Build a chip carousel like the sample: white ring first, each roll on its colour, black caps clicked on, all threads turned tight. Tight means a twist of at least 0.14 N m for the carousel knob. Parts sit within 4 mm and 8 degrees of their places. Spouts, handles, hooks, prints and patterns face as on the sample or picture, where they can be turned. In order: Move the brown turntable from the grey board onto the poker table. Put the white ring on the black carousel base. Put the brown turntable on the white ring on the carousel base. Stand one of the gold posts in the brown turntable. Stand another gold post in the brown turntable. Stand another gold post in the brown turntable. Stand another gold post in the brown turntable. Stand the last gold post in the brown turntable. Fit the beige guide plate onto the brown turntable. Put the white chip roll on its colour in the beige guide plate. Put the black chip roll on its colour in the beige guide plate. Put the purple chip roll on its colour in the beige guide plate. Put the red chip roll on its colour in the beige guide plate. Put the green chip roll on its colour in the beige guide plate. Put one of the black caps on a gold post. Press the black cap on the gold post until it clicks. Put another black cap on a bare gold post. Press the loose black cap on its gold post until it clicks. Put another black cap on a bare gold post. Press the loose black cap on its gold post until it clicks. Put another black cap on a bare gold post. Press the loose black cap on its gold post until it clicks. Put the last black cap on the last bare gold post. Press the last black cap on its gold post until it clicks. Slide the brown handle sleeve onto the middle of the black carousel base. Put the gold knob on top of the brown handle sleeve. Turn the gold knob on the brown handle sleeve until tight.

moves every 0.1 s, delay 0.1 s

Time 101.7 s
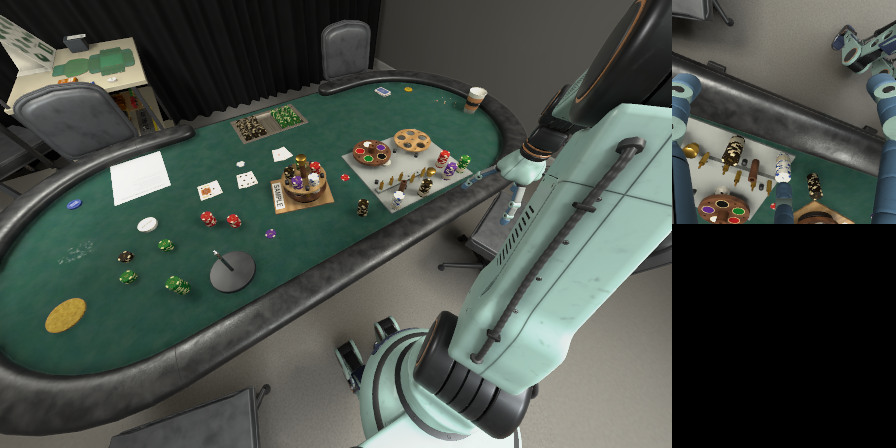C556 R612621354500600500410500457142t500418647i571541647m429541647e564517295

hold
B503498503
B509491509
B518483518
B526476525
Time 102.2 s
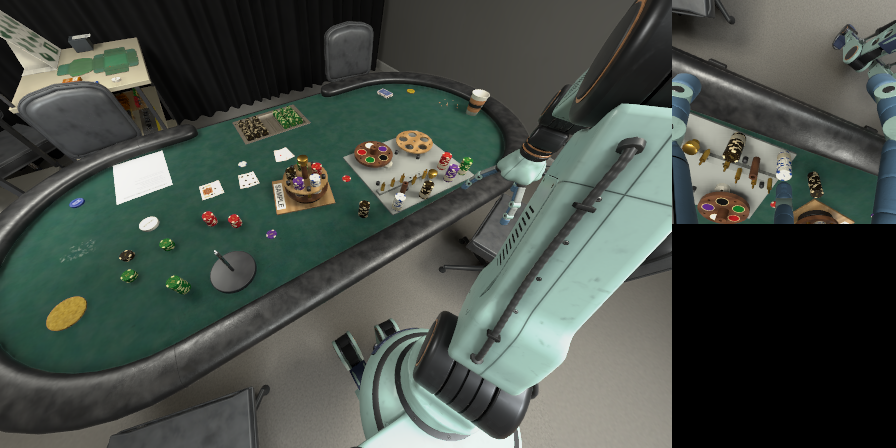C556 R613620354500600501410501457142t500418647i571541647m429541647e564517296

B530472530
B532471532
B531473530
B527476526
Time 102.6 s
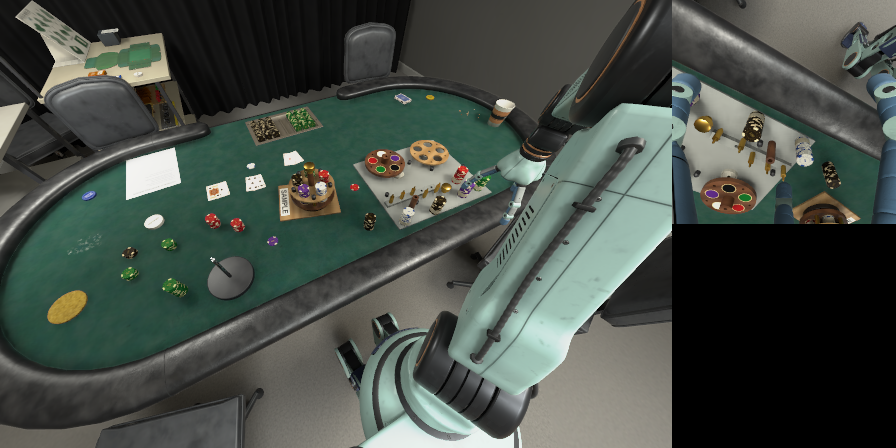C556 R612621354500600500410500457142t500418647i571541647m429541647e564517295

B520482520
B511489512
hold
B500500500
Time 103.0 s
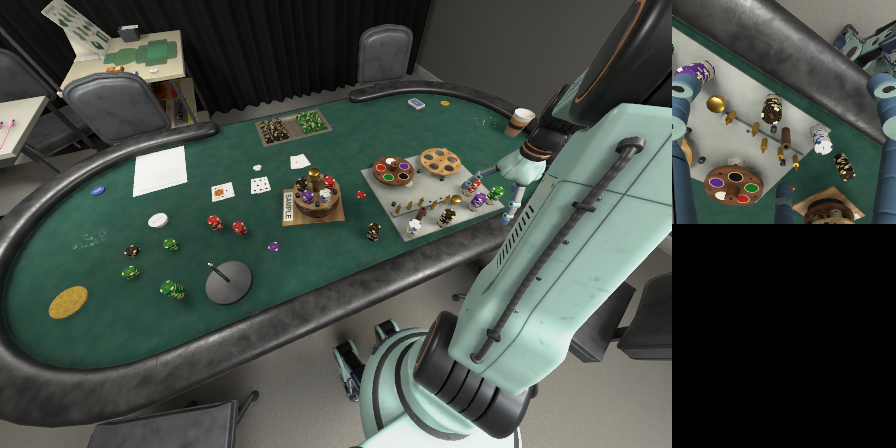C556 R612621353500600500410500457142t500418647i571541647m429541647e564517295

B500500501
B502499502
B503497503
B504496503
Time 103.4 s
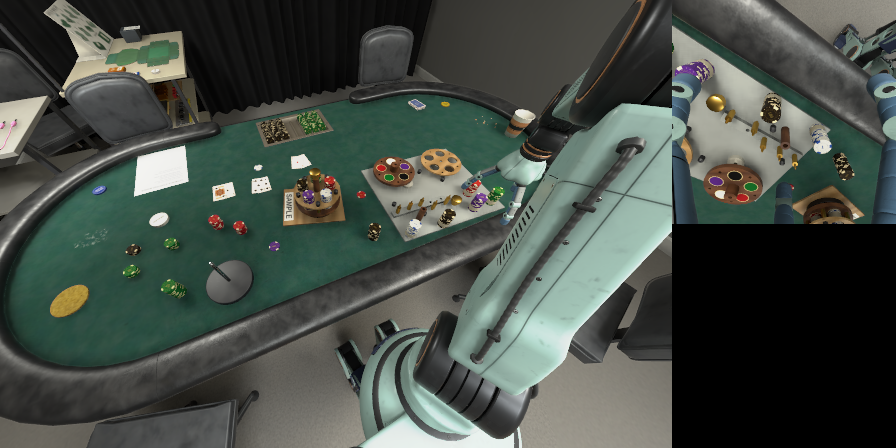C556 R612621354500600500410500457142t500418647i571541647m429541647e564517295

B504496504
B504496505
B505495505
B506494505
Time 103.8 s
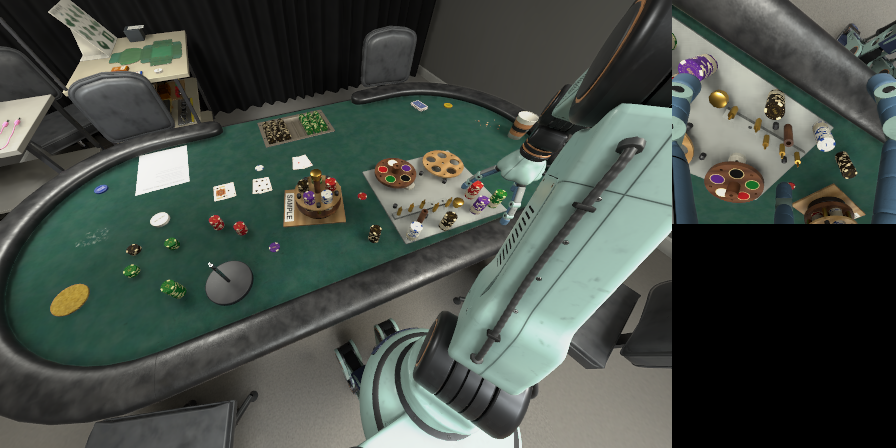C556 R613621354500600500410500457142t500418647i571541647m429541647e564517295

B506494506
B506494507
B507494507
B507494507
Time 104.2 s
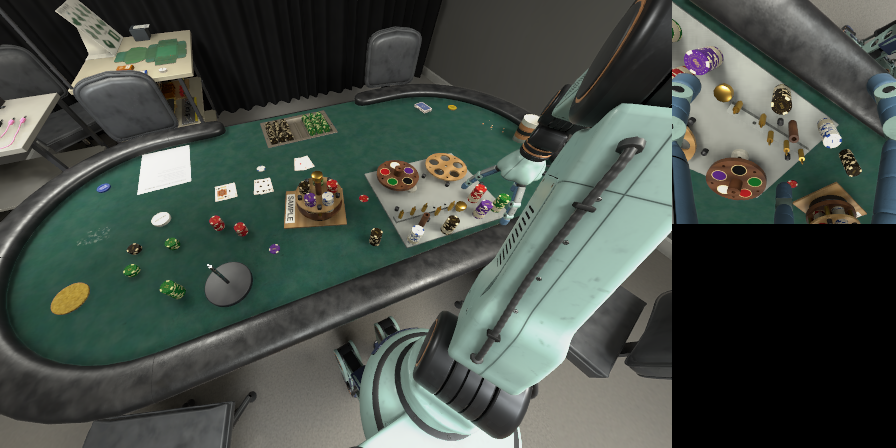C556 R612621354500600500410500457142t500418647i571541647m429541647e564517295

B508493507
B508492508
B508492508
B507493508
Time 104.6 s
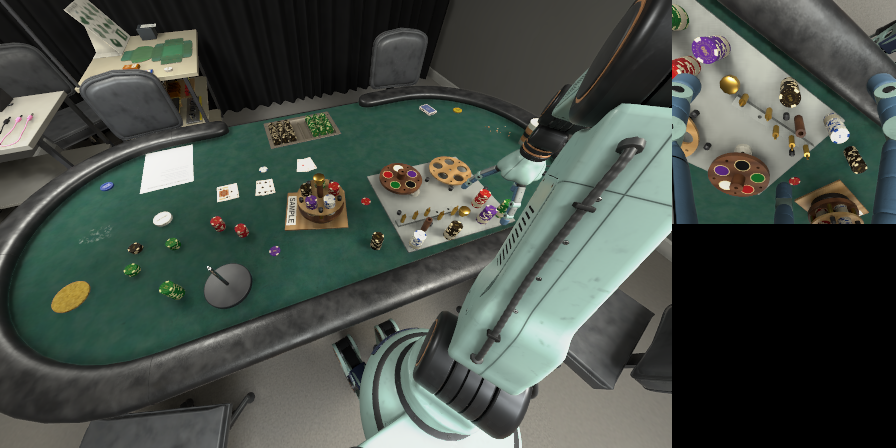C556 R612621354500600500410500457142t500418647i571541647m429541647e564517295

B507493508
B508493508
B508493508
B508493507
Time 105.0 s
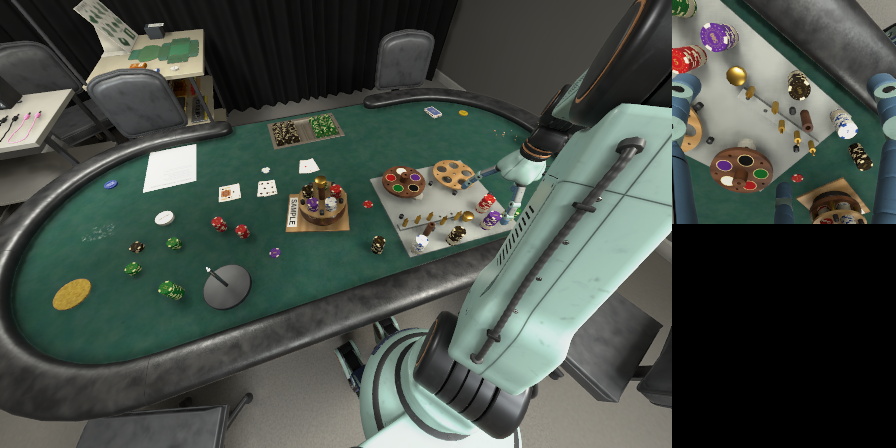C556 R612621354500600500410500457142t500418647i571541647m429541647e564517295

B507493507
B507493507
B507493507
B507494507
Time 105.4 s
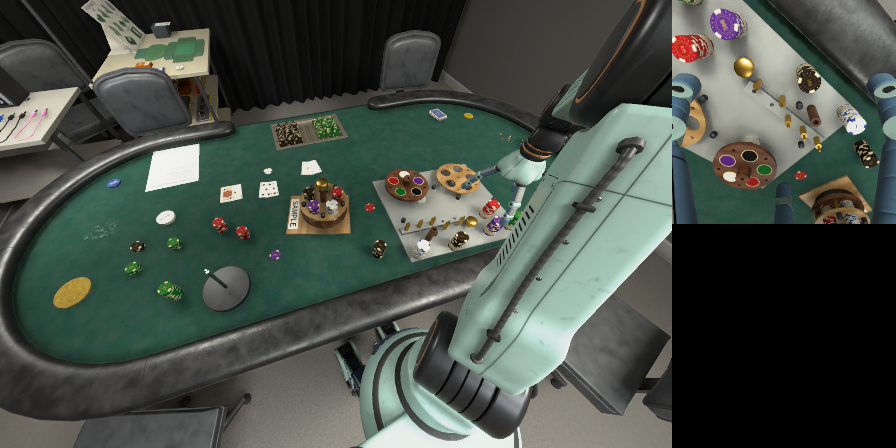C556 R612621354500600500410500457142t500418647i571541647m429541647e564517295

B506494506
B505495505
B505495505
B505496505
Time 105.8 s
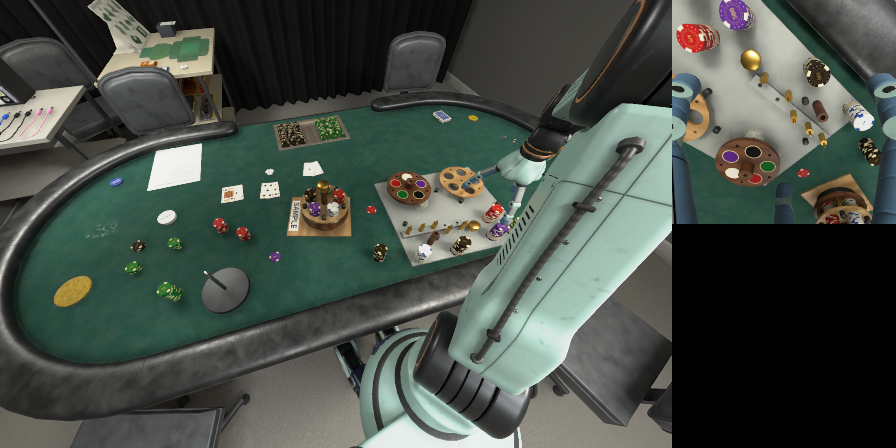C556 R612621354500600500410500457142t500418647i571541647m429541647e564517295

B504496504
B503497503
B502498503
B502498502
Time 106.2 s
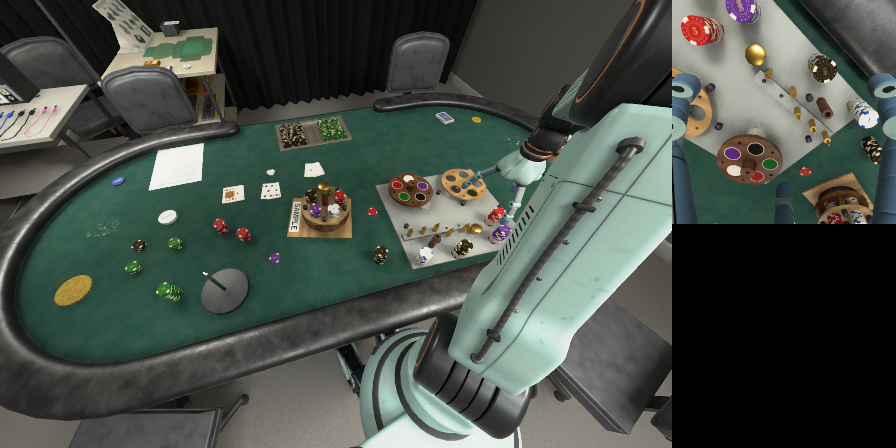C556 R612621354500600500410500457142t500418647i571541647m429541647e564517295

hold
hold
hold
hold
